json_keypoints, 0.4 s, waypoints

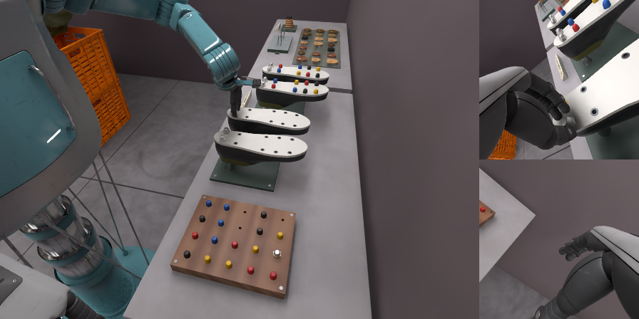R 407 -197 240, 0 0 -100, 100 0 0, 96, tips 15 -12 123, 21 106 124, 4 106 125. L 358 456 125, 0 0 -100, 26 -97 0, 19, tips 15 -30 124, 23 -64 125, 6 -64 125. Base. Camera 627 -218 586, -26 68 -68, 94 34 -1
{"right": {"points": [406.9, -196.5, 360.1, 348.9, -196.5, 240.1, 464.9, -196.5, 240.1], "thumb": [15.0, -12.0, 123.1], "index": [21.2, 105.6, 124.3], "middle": [4.0, 106.3, 125.3]}, "left": {"points": [357.9, 456.5, 244.6, 363.3, 437.4, 124.7, 353.4, 474.7, 124.5], "thumb": [15.4, -30.1, 124.4], "index": [23.4, -63.6, 125.1], "middle": [6.4, -63.6, 125.4]}, "base": [0.0, 0.0, 0.000]}

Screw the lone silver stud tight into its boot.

{"right": {"points": [407.2, -196.2, 359.7, 349.2, -196.2, 239.7, 465.2, -196.2, 239.6]}, "left": {"points": [358.8, 455.3, 241.5, 372.4, 442.3, 121.5, 345.5, 469.1, 121.5], "thumb": [15.3, -30.2, 124.4], "middle": [6.4, -63.2, 125.4]}, "base": [-0.1, 0.4, 0.000]}
